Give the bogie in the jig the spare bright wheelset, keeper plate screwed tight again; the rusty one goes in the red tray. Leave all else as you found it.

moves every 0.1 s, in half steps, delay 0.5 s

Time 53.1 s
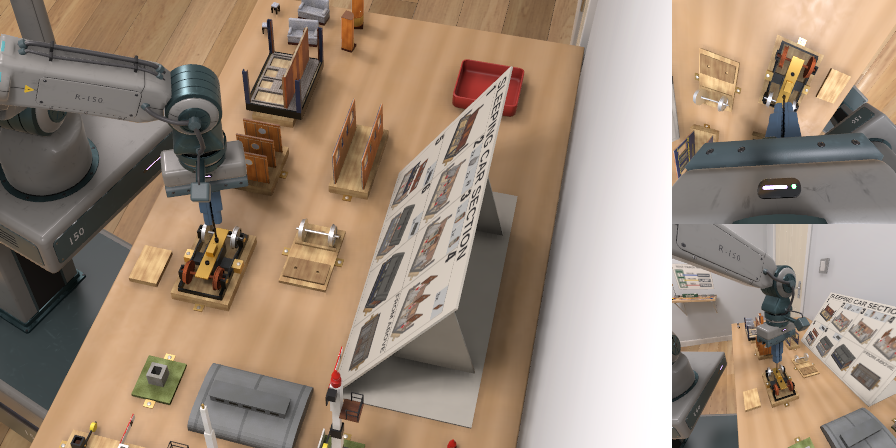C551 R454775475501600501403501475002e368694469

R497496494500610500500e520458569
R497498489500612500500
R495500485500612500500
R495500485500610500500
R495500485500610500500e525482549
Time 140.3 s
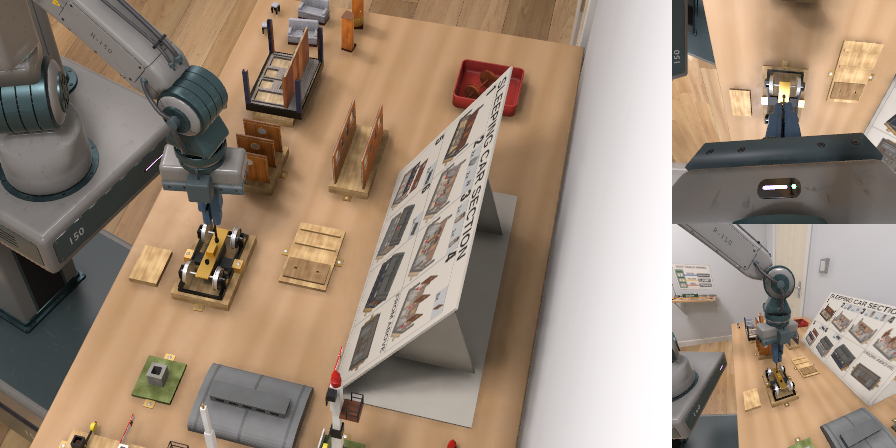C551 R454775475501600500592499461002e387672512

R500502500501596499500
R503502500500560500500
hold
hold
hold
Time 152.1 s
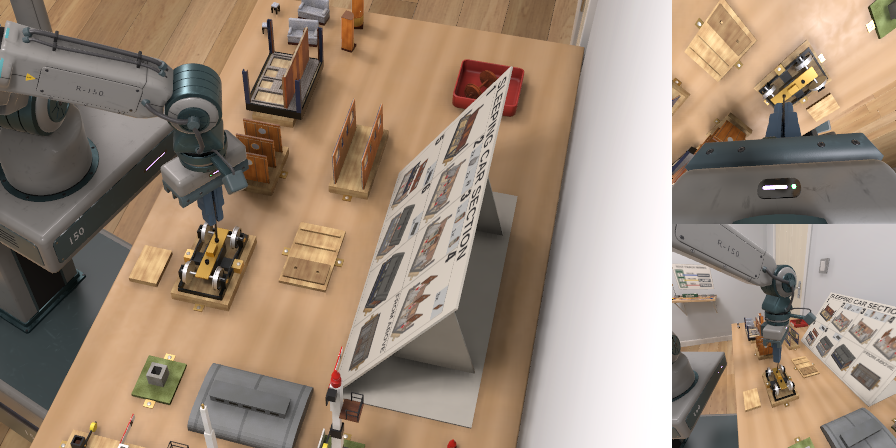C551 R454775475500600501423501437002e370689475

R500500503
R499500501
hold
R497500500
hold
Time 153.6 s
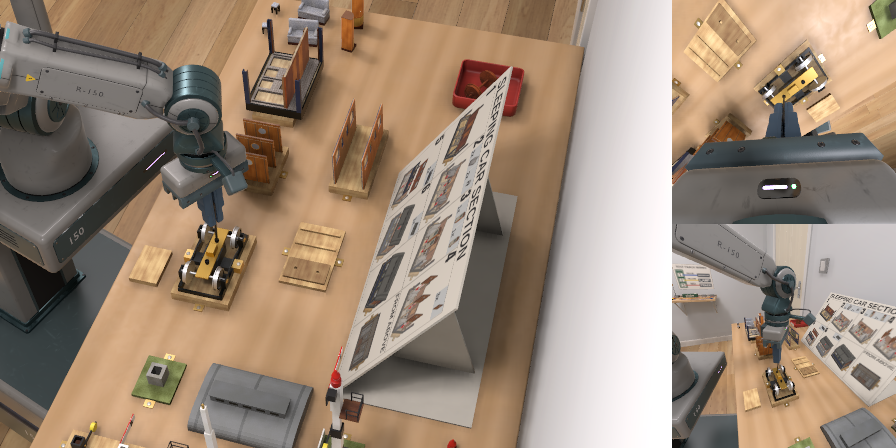C551 R454775475501600501414501448002e371687477

R501504501500618500500
R501504501500618500500e524484550
R501504501500618500500
R501504501501618499500
R501504501500620500500
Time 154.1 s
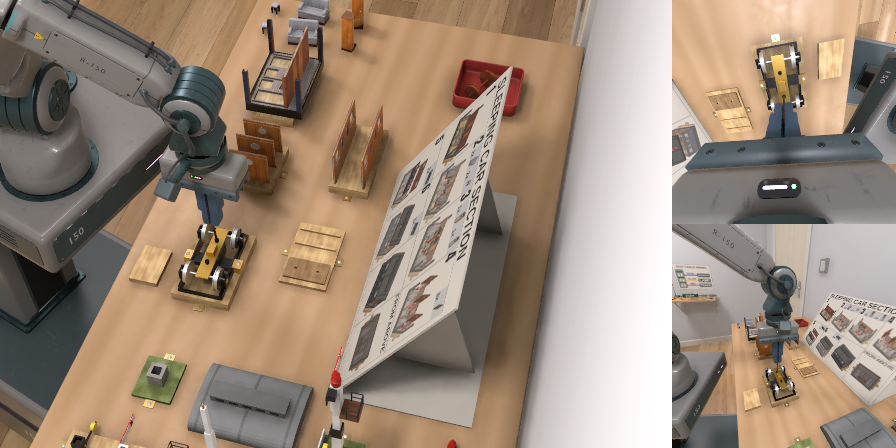C551 R454775475501600501416500555002e378676497

R501504501500620500500
R501502501501618499500
R500502500501618499500
R500502500501618499500
R500504500501618499500e504500501
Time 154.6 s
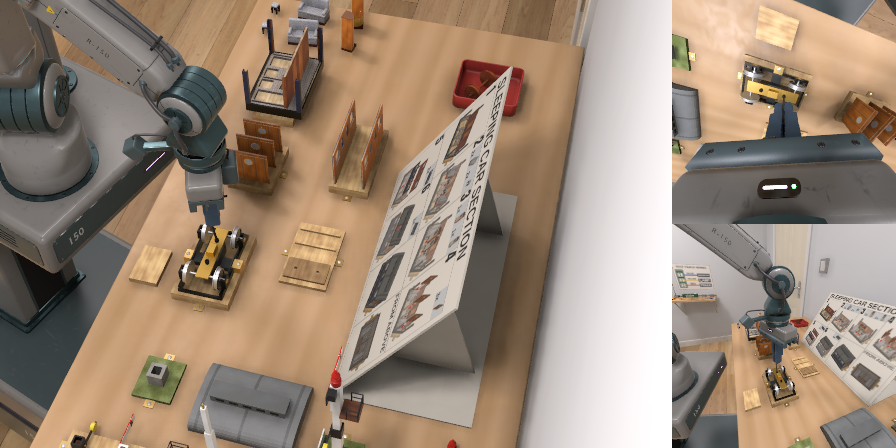C551 R454775475501600500513499599002e385673509

R501502501500620500500
R503502500503620500500
R500502500503618500500
R500502500501618499500
R500502500500618500500
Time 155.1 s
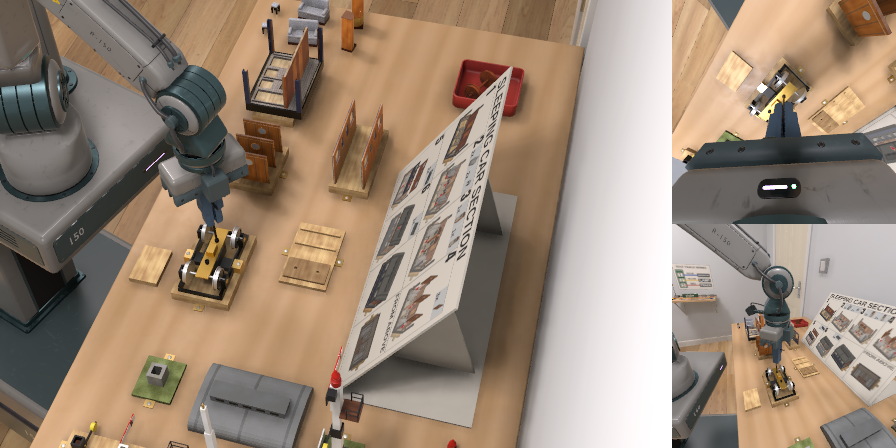C551 R454775475502600500595498532002e387672513

R501502501500618500500
R500502500501620501500
R500502500500612500500
R500496500500568500500
R500490500500516500500
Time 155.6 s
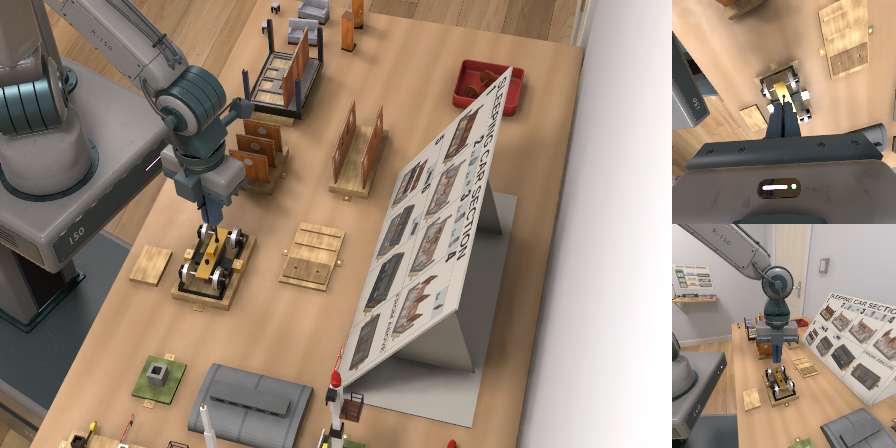C551 R454775475501600500569499428002e388672515

R500492500500454500500
R500498500500404500500
R500500500500384500500e494500492
R500500500500382500500
R499500499500382500500
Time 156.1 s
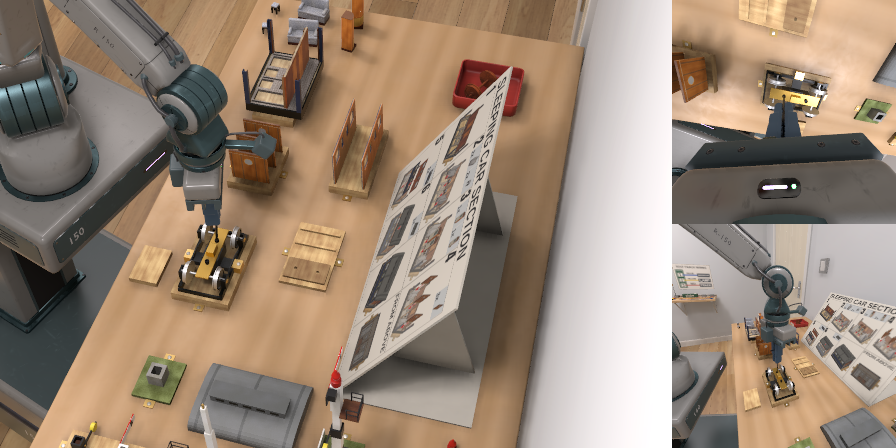C551 R454774475501600500508500400002e389672516

R500500500500382500500
R500500500500382500500
R500500500500382500500
R500500500499382499500e493502490
R500500500499380499500
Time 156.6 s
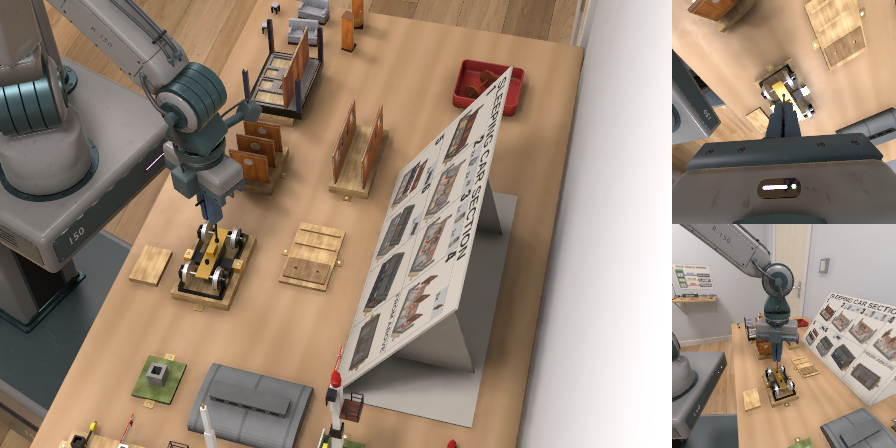C551 R454774475501600500587499450002e388672515

R500500500500380500500
R501500501500382500500
R500500500500382500500e491502486
R500500500499380501500
R500500500499380499500
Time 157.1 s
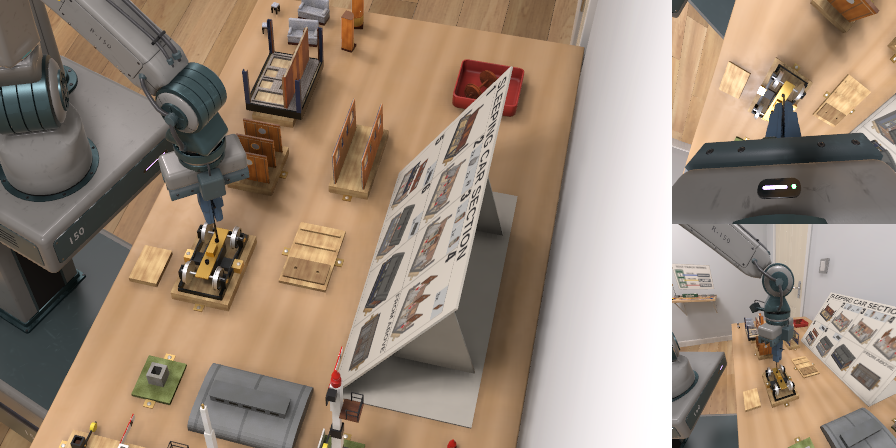C551 R454774475502600501583498556002e386672513

R500500500499382499500e485504478
R499500499500382500500
R499500499500380500500
R500500500500380500500
R499500501499382499500e474516450
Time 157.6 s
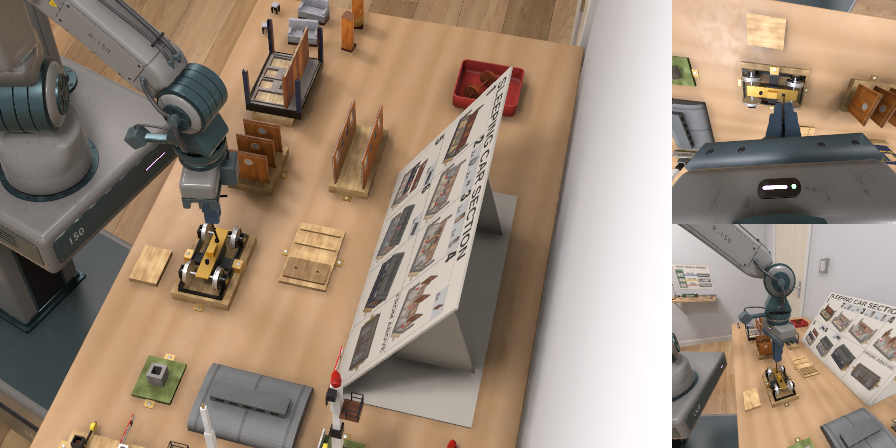C551 R454774475501600501485499599002e385672510

R500500500499382499500
R500500500500382500500
R500500500500382500500
R501500499500390500500
R500502500500432500500
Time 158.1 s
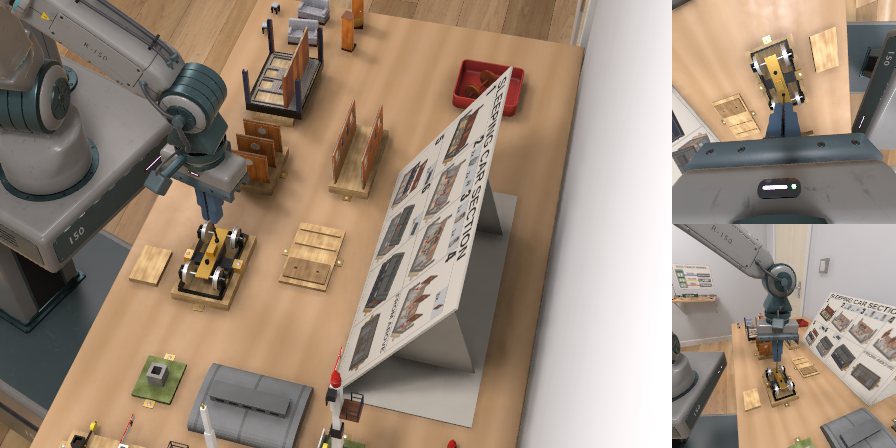C551 R454774475501600501404500529002e379675499

R500506500500476500500
R499508501
R500508500
hold
R500502500500500500500
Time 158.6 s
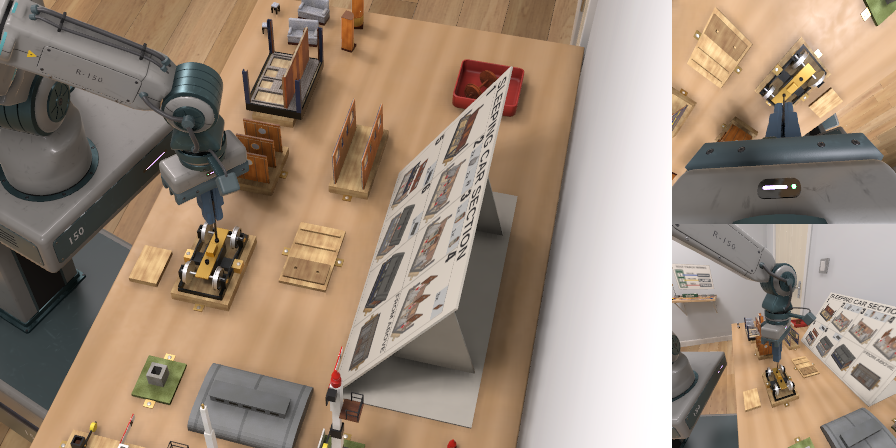C551 R454774475501600501422501437002e372683482

hold
hold
R500502500500550500500
R500502500500600500500
R501502501500618500500
R501502501501620501500
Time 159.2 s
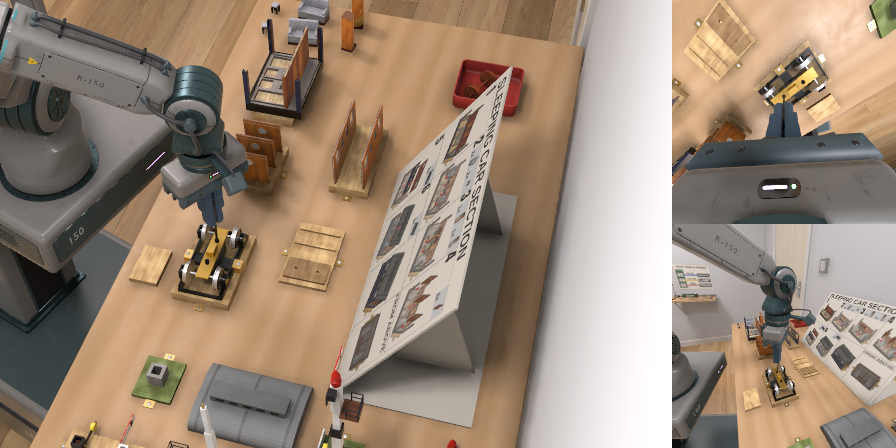C551 R454775475501600501423501437002e372684482

R501502501501620501500
R501502501500620500500
R501502501500620500500
R501502501500618500500
R501502501501618501500
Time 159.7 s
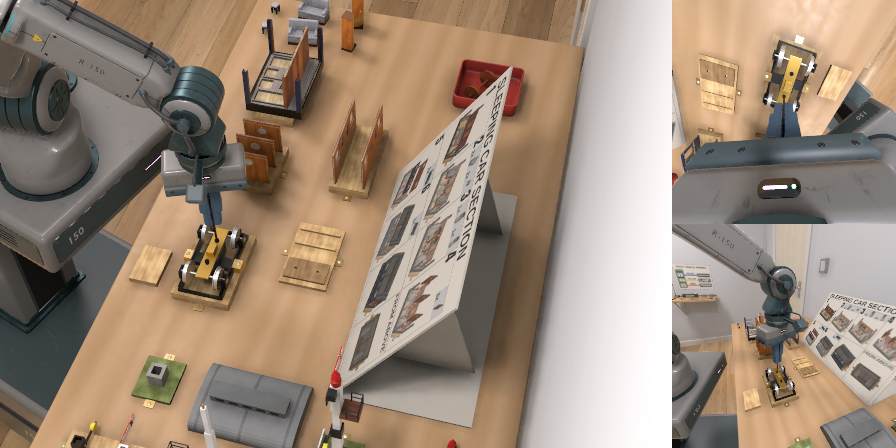C551 R454775475501600501403501524002e378676496

R501502501501618499500
R501502501501618499500
R501502501500620500500
R501502501503620500500
R500502500501618499500
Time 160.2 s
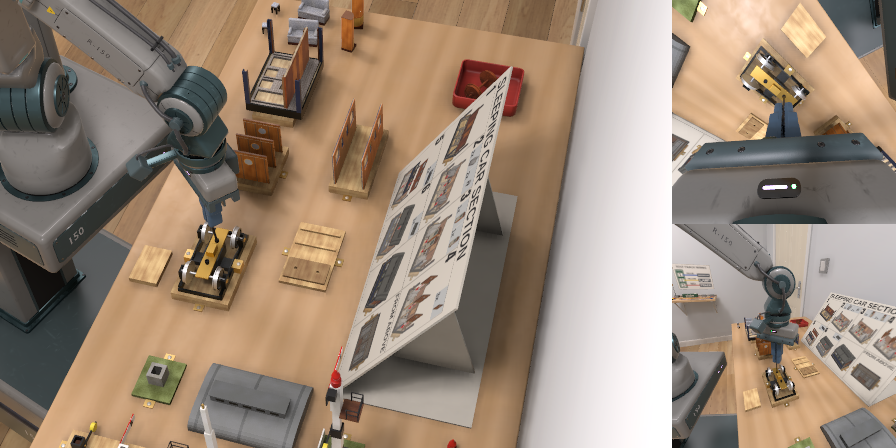C551 R454775475501600501469500595002e385673508

R500502500501618499500
R500502500501618501500
R501502499501618501500e501502499
R500502500500620500500
R500502500501620499500
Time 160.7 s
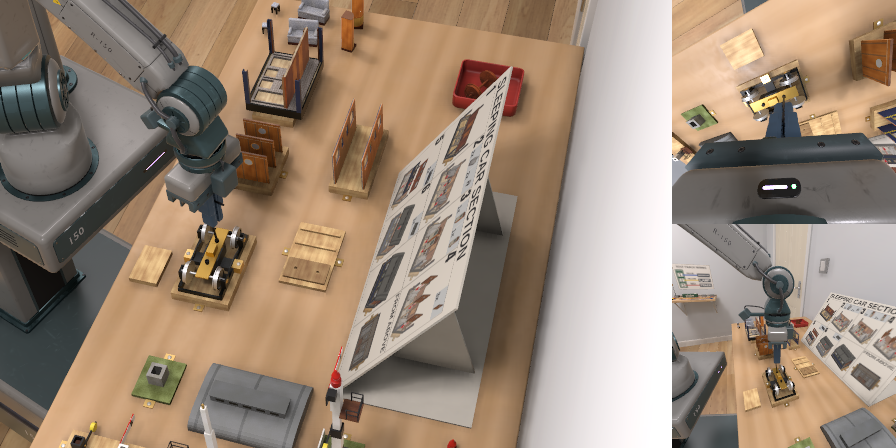C551 R454776475501600500572499569002e387672513

R500502500500618500500
R500502500500618500500
R500502500500618500500
R500502500500620500500
R500502500501612501500
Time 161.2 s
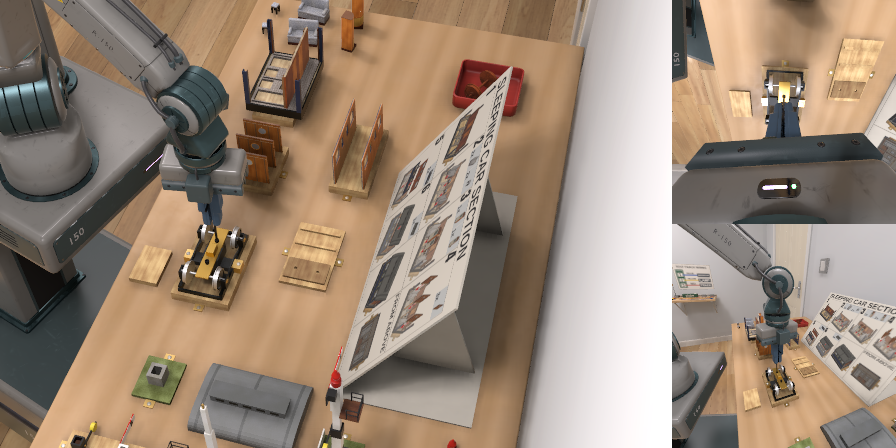C551 R454776475501600500589499455002e388672515

R500496500500568500500
R500490500500516500500
R500490500500454500500
R500498500500404500500
R500500500500384500500
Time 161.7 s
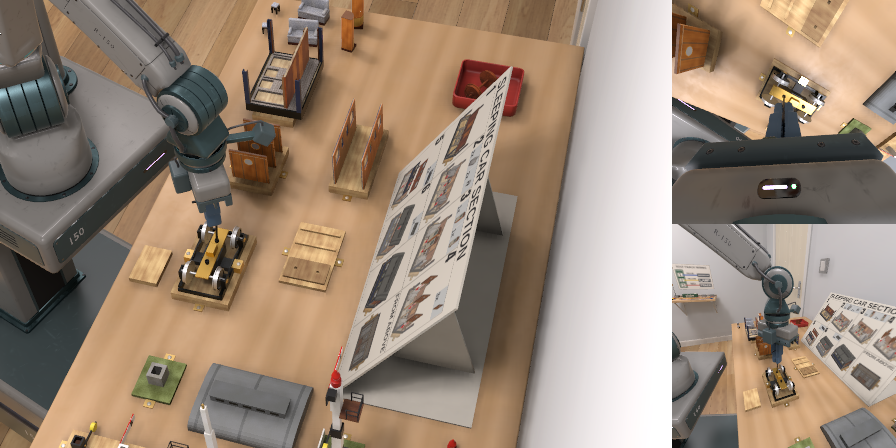C551 R454776475501600500511500401002e389672516

R500500500500382500500e493500490
R500500500500382500500
R499500499500382500500
R501500501500382500500
R500500500500382500500
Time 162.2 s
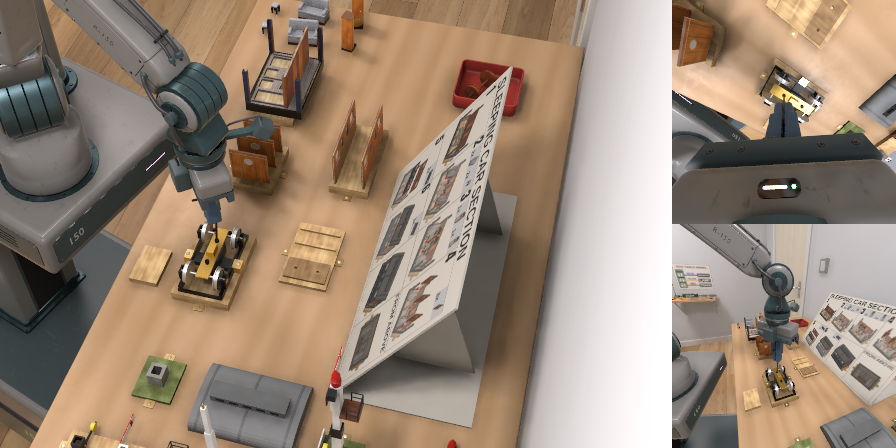C551 R454774475501600500565500424002e389672517

R500500500500380500500
R500500500499380499500
R500500500499382499500e491500489
R500500500500382500500
R499500499500380500500
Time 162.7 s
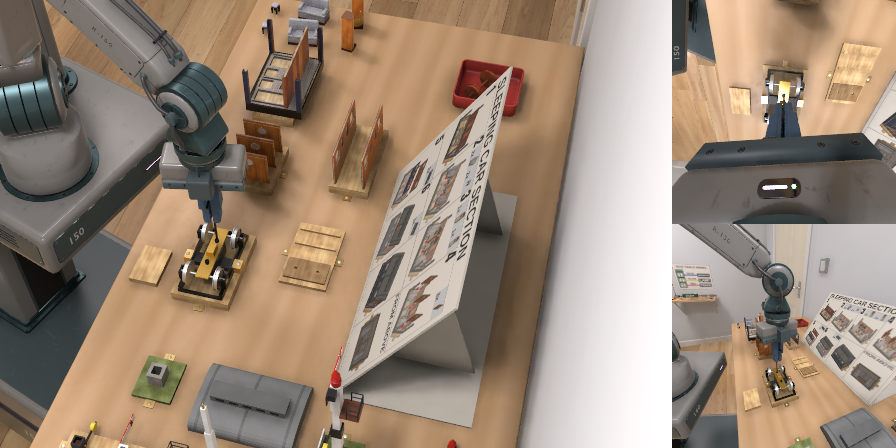C551 R454774475501600501599499514002e388672515

R500500500500380500500
R500500500500382500500
R500500500500382500500
R500500500499380499500e487504482
R500500500499380499500
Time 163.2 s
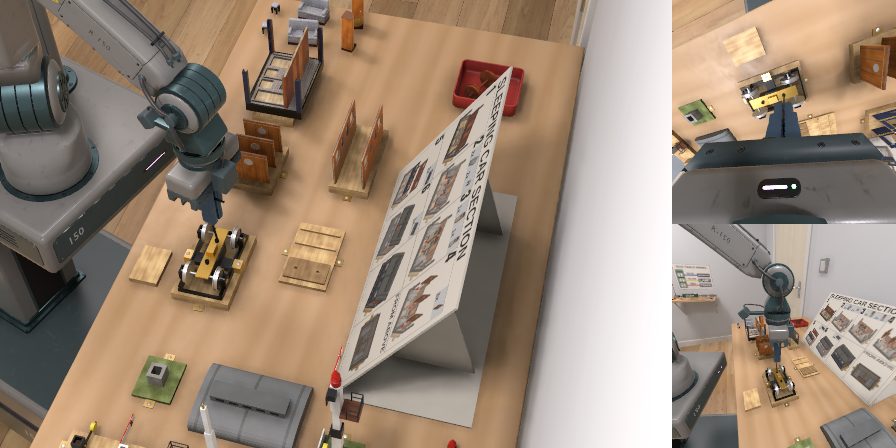C551 R454774475502600501530498596002e386672512

R500500500500382500500
R501500501500382500500e482508469
R500500500499382499500
R499500499499382499500e472514451
R500500500500380500500
